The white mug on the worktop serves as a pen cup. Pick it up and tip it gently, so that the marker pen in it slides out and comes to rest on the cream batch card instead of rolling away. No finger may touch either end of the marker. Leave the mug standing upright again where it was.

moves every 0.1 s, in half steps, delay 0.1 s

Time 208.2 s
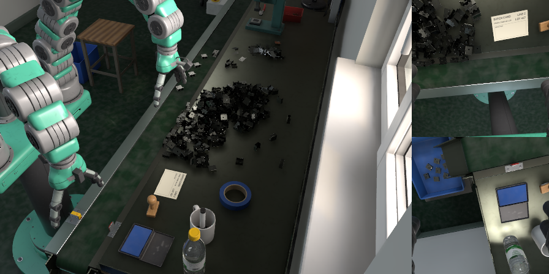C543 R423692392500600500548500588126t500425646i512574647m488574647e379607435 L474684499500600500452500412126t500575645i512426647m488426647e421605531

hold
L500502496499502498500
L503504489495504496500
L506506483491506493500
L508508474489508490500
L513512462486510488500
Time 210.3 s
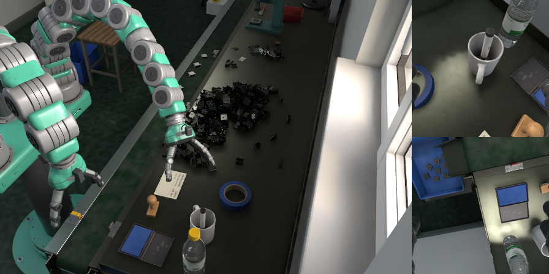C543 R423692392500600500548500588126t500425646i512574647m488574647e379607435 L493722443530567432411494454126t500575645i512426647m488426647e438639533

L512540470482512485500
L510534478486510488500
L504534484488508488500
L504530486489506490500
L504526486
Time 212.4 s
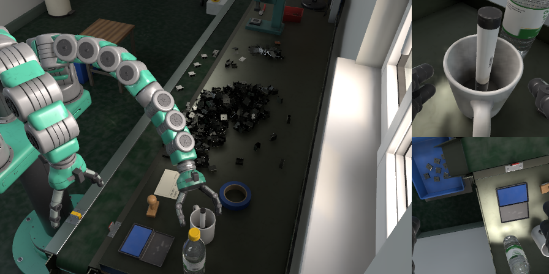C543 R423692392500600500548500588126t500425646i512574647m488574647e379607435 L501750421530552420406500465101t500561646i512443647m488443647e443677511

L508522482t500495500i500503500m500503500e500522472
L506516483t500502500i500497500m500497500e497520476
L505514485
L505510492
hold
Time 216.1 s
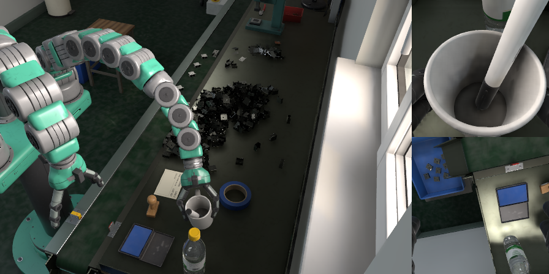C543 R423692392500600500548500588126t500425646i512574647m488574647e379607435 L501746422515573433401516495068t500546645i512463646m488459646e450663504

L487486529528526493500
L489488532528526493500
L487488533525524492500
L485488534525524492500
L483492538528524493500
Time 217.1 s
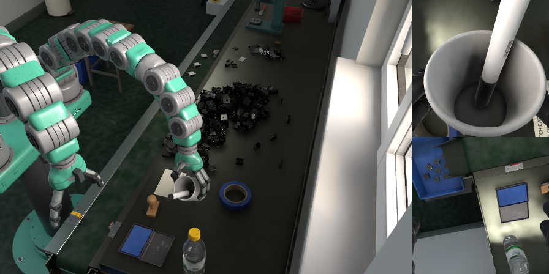C543 R423692392500600500548500588126t500425646i512574647m488574647e379607435 L492743442507595471415521548068t500546645i512463646m488459646e444650500

L481498543528524493500
L480500542528524493500
L478500541528526493500
L479502540525524492500
L480506537525524492500
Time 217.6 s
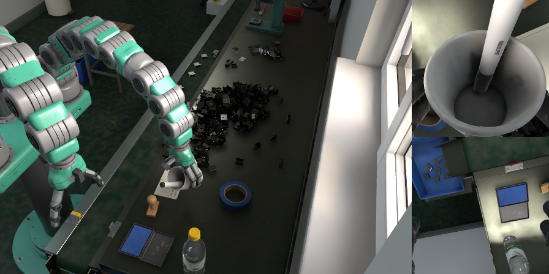C543 R423692392500600500548500588126t500425646i512574647m488574647e379607435 L487743455511599494430512570068t500546645i512463646m488459646e438646497

L480510537528524493500
L483510533528526493500
L485510530527524491500
L485512525525524492500
L487512522524522493500
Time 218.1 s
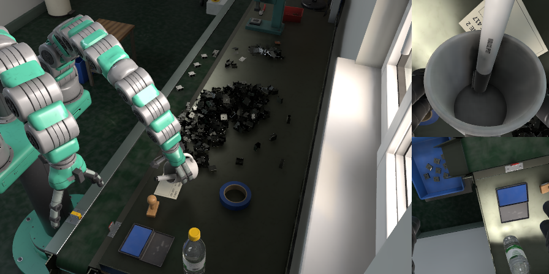C543 R423692392500600500548500588126t500425646i512574647m488574647e379607435 L483747465520597515448498585068t500546645i512463646m488459646e429647491

L489510516522518494500
L491510512519516493500
L493508509514512496500
L497506506511508498500
L498504504506504499500
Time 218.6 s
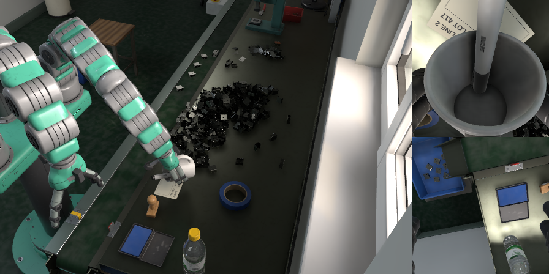C543 R423692392500600500548500588126t500425646i512574647m488574647e379607435 L481749469528592527461485591068t500546645i512463646m488459646e422651486

L498502501503502498500
hold
hold
hold
L499502498502500496500
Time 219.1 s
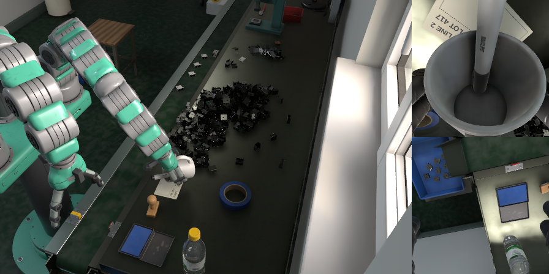C543 R423692392500600500548500588126t500425646i512574647m488574647e379607435 L481750469529591529462483591068t500546645i512463646m488459646e421652485

L497506499505500492500
L495512499506500487500
L492518498507498484500
L490522499509498481500
L488522500511498480500
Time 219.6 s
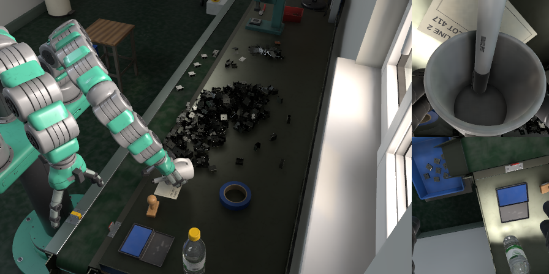C543 R423692392500600500548500588126t500425646i512574647m488574647e379607435 L480753469538586534459483590068t500546645i512463646m488459646e416656482

L490516499509498481500
L490510499508498482500
L492502498510500482500
L492498498510500482500
L494496497509500483500
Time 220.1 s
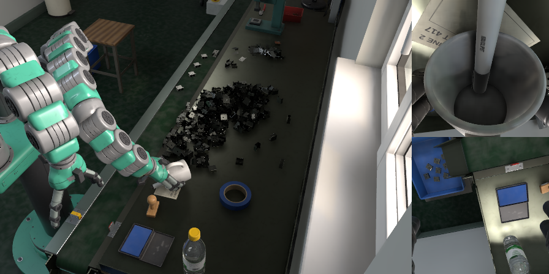C543 R423692392500600500548500588126t500425646i512574647m488574647e379607435 L477756469552575542455482588068t500546645i512463646m488459646e407665477

L492496495507500484500
L494494494507500484500
L494494494509500483500
L494496497507500484500e480520486
L494498497507500484500e479516484
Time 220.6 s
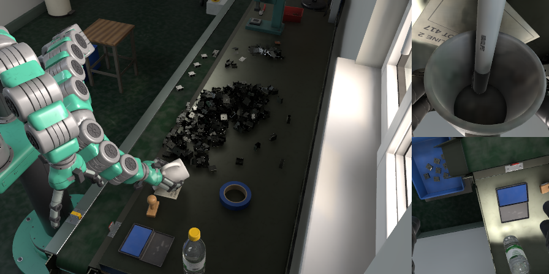C543 R423692392500600500548500588126t500425646i512574647m488574647e379607435 L476755468562563547452482586068t500546645i512463646m488459646e401672474

L495498496506500487500e485514486
L498498497504500491500e491510489
L510500506e502502492
L523500512502500499500e515498498
L530500515
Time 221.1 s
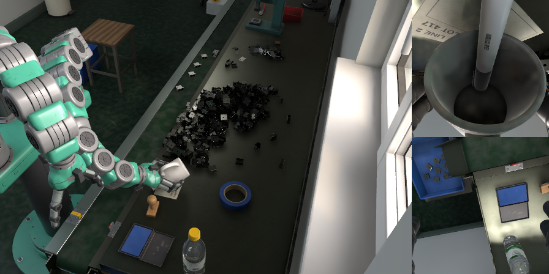C543 R423692392500600500548500588126t500425646i512574647m488574647e379607435 L477755469567556549451483585068t500546645i512463646m488459646e398675471

L532500516
L536500518
L537500520
L534498519
L531498517
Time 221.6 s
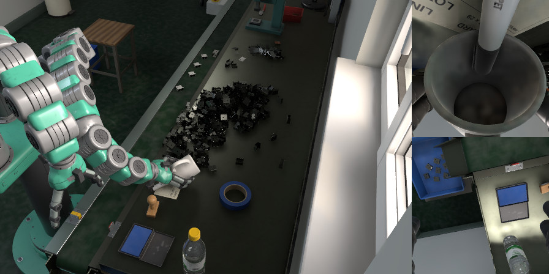C543 R423692392500600500548500588126t500425646i512574647m488574647e379607435 L487755473567556550451483585068t500546645i512463646m488459646e406675473

L527498514
L524498514
L523498512
L525498511
L523498512
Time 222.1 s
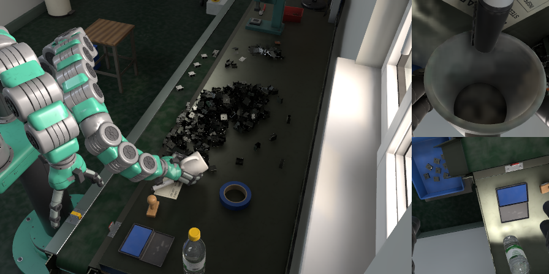C543 R423692392500600500548500588126t500425646i512574647m488574647e379607435 L494755477567555550451482585068t500546645i512463646m488459646e411675475

L520498511
L513498506
hold
hold
hold
L499492498496498500500
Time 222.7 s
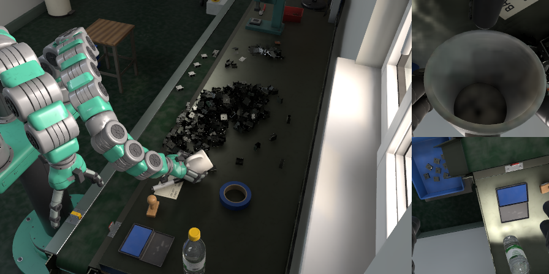C543 R423692392500600500548500588126t500425646i512574647m488574647e379607435 L497755479567555550451483585068t500546645i512463646m488459646e415676477

L499486498492496502500
L501484497488494503500
L501484497484492505500
L501482497479490508500
L500480496473486509500
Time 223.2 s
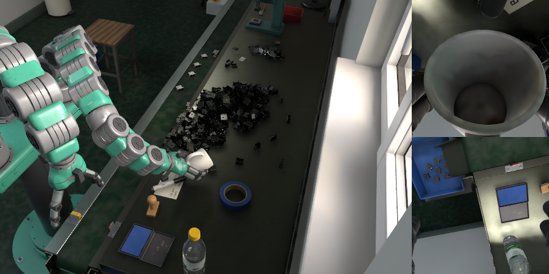C543 R423692392500600500548500588126t500425646i512574647m488574647e379607435 L497752478564561547448489585068t500546645i512463646m488459646e416670478

L502478492470484508500
L504476486468484509500
L503478482468484512500
L502480480468484512500
L504484479468484509500
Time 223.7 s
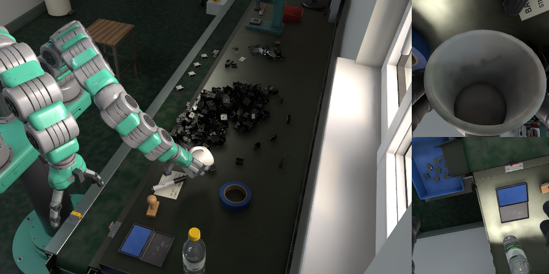C543 R423692392500600500548500588126t500425646i512574647m488574647e379607435 L498747475551578536436507577068t500546645i512463646m488459646e421657484

L505486476468484509500
L503488470467484510500
L504488467467484510500
L506490466468484509500
L505492465469484511500
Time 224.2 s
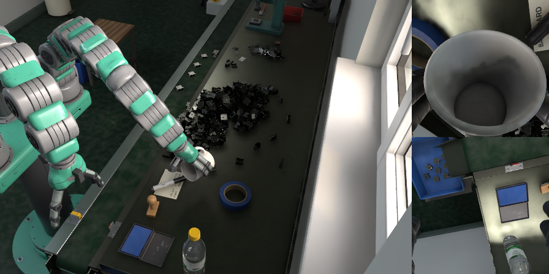C543 R423692392500600500548500588126t500425646i512574647m488574647e379607435 L499744467539590517424521562068t500546645i512463646m488459646e429649490

L503492461468484512500
L504492460467484510500
L505494458467484508500
L505496453467484508500
L507498452467484510500
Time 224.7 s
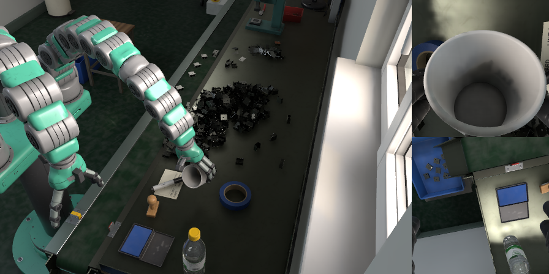C543 R423692392500600500548500588126t500425646i512574647m488574647e379607435 L499743456530595495414529541068t500546645i512463646m488459646e436646496

L504500451467484510500
L505500453467484508500
L507498452467484508500
L505500453466482509500
L505502453466482509500
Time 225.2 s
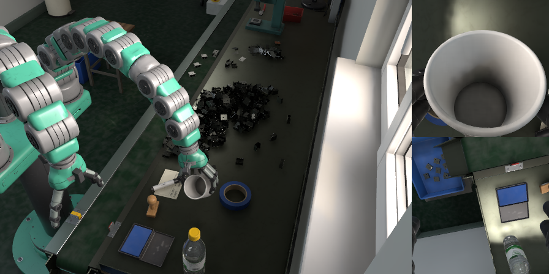C543 R423692392500600500548500588126t500425646i512574647m488574647e379607435 L501743443524593471406530518068t500546645i512463646m488459646e442649499

L505502453466484509500
L502506457468484509500
L502506457467484508500
L501508458466484509500
L503508461466484509500
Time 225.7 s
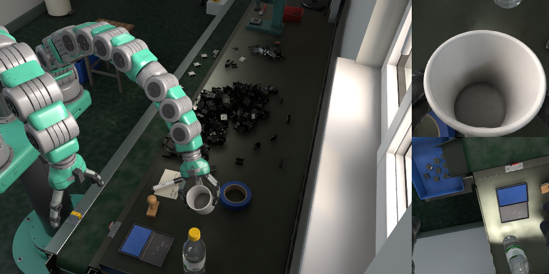C543 R423692392500600500548500588126t500425646i512574647m488574647e379607435 L502745430523582447403523495068t500546645i512463646m488459646e446655502

L502510464468482509500
L500512468468482509500
L501516469467484508500
L500518477472486507500
L498518480476488507500
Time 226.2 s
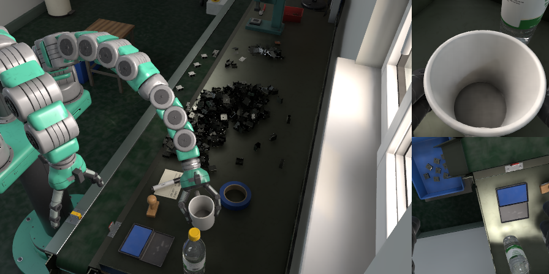C543 R423692392500600500548500588126t500425646i512574647m488574647e379607435 L503747420526565428404510474068t500546645i512463646m488459646e446668505

L500518484481490504500
R500500500 L501518486487492501500
L500520488491494501500e488532488
L502520492e497520488
L502520496e502514492
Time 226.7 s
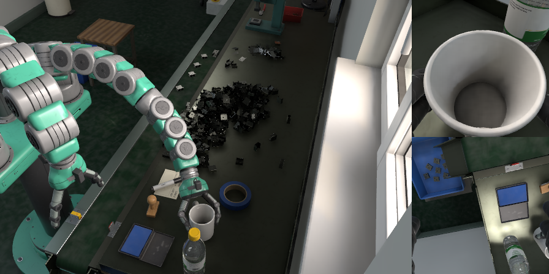C543 R423692392500600500548500588126t500425646i512574647m488574647e379607435 L503753415529554421406501466068t500546645i512463646m488459646e441680504

L499516498e503510494
L500508500
hold
hold
Lt500487499i500510499m500511499
Lt500499500i500500501m500501500
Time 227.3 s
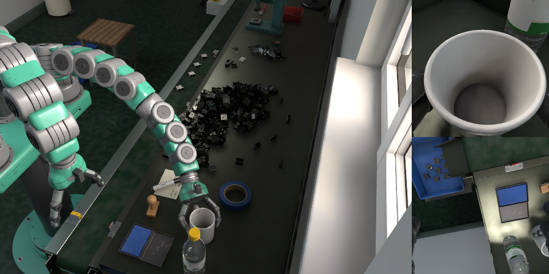C543 R423692392500600500548500588126t500425646i512574647m488574647e379607435 L503756415530554421406501465068t500546645i512462646m488459646e442683502

L499498503t500501500i500499500m500499500
Lt500501500i500499500m500499500
L499498503t500501500i500498499m500498500
L498498504t500502500i500498500m500497500
L496492509t500508500i500487500m500491500
L495486515t500514500i500480499m500487500e510476522
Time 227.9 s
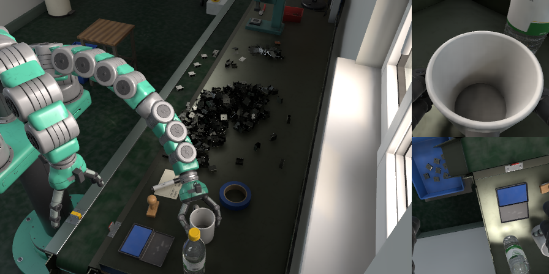C543 R423692392500600500548500588126t500425646i512574647m488574647e379607435 L503756415530554421406501465074t500549645i512459647m488456646e442682503

L492478521t500516500i500479499m500483500e516462535
L486468527t500516500i500484500m500485500e514456543
L485456534t500511500i500489500m500487500e510450552
L487452540t500505500i500493500m500491500e510448557
L488438542e510440561
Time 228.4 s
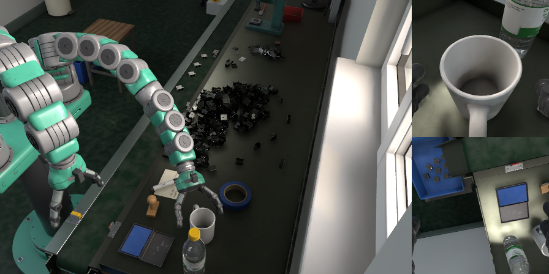C543 R423692392500600500548500588126t500425646i512574647m488574647e379607435 L500749422530554422406501465120t500571646i512433647m488434647e444673513

L483436542e505438560
L488432539
L488436535
L491440528
L493454520
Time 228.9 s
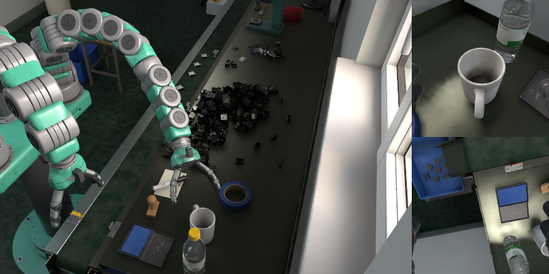C543 R423692392500600500548500588126t500425646i512574647m488574647e379607435 L497731432531554422407502464126t500572645i512429646m488429647e444658529

L495464512
L498472508
L499484505
hold
hold
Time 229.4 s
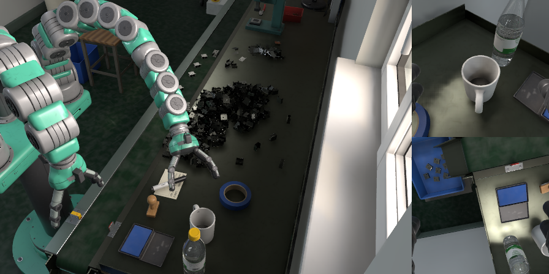C543 R423692392500600500548500588126t500425646i512574647m488574647e379607435 L495723436530554422406501465126t500572645i512429646m488429647e443649532

hold
hold
hold
hold
hold
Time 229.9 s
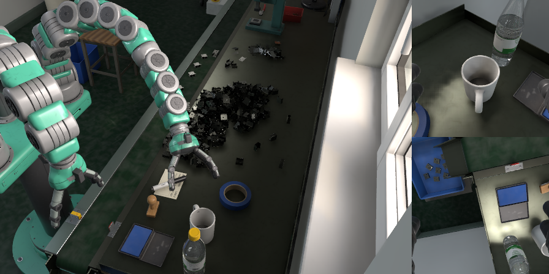C543 R423692392500600500548500588126t500425646i512574647m488574647e379607435 L495723436530554421406501465126t500572645i512429646m488429647e443649532

hold
hold
